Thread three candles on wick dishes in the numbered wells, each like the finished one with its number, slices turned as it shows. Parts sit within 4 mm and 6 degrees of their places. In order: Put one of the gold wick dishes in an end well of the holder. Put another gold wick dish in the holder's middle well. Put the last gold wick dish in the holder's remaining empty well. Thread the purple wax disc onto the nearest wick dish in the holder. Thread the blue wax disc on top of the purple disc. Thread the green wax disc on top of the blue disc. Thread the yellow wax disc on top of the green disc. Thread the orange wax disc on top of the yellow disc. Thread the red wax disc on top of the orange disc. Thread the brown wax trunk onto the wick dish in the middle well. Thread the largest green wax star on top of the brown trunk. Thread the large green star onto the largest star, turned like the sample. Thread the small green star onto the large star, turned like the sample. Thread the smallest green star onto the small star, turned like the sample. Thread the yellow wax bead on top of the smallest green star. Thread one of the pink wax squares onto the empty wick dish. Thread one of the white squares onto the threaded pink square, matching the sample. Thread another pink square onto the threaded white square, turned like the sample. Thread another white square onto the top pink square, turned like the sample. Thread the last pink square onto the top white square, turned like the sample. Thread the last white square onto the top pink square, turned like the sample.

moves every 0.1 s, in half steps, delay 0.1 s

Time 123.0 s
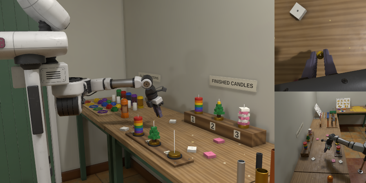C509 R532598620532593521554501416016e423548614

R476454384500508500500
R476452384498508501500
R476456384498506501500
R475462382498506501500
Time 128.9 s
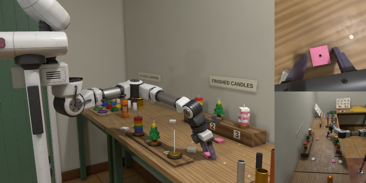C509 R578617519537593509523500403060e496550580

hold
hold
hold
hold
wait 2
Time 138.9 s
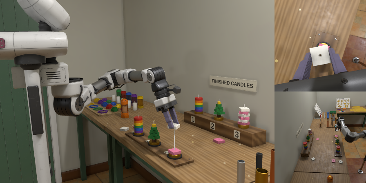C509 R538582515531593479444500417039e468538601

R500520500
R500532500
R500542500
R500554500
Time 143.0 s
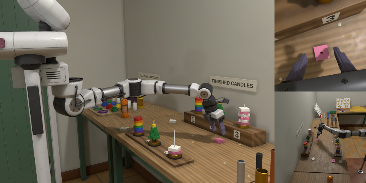C509 R601606561535593513536500407060e495548581

hold
R502516499
R502532499500502500500
R500542500
R500542500
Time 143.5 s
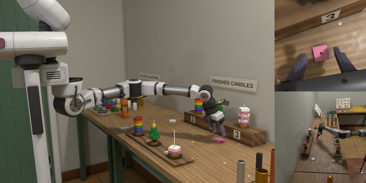C509 R602610561535593513535500406060e495551581

R500536500
R500524500
R500512500
hold
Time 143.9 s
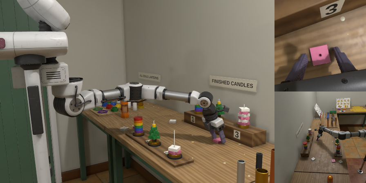C509 R602617561535593513535500406060e495554581

hold
R500500500500500500472
hold
hold
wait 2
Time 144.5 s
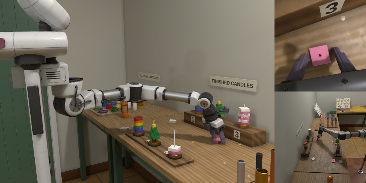C509 R602617561535593513535500406047e495554581

hold
hold
hold
R500480500500500500504
R497458495
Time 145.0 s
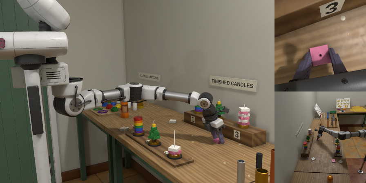C509 R602617561535593513535500406039e495553581

R480438482500504500500
R459428467500510500500
R439430453500514500500
R424440441500518500500
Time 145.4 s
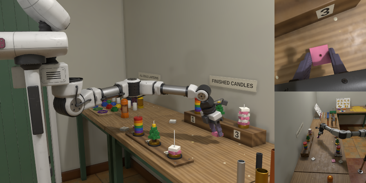C509 R596603556536592512531500405039e490544586

R417448433499520503500
R415450430499522503500
R415452430498522501500
R413452431500522500500
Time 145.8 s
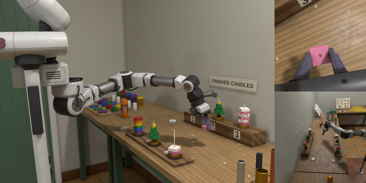C509 R578592541538592506516500401039e482537592

R413456431501522502500
R415460430499520503500
R417472433498518501500
R423482439498514501500e490490504
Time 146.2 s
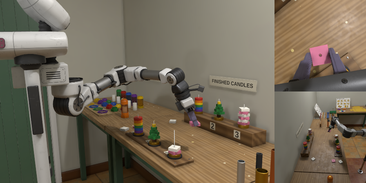C509 R559582526538592501501500400039e476530594

R442490451499510503500e498496501
R464496468
R482500485500502500500
R494500494
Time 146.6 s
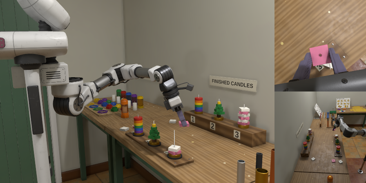C509 R548581517537593498495500400039e476529594

hold
hold
R484502496
R468502494
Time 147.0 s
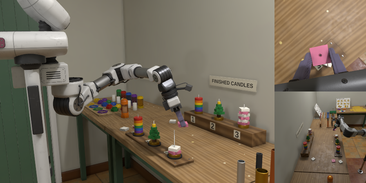C509 R548581517538593498494500400039e476529594

R460504492
R461508493
R474512495
R486512497
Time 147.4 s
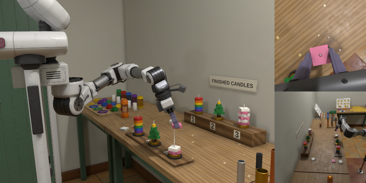C509 R539582515538593498494500400039e473529596

R496516498
R500520500
R500528500
R500534500
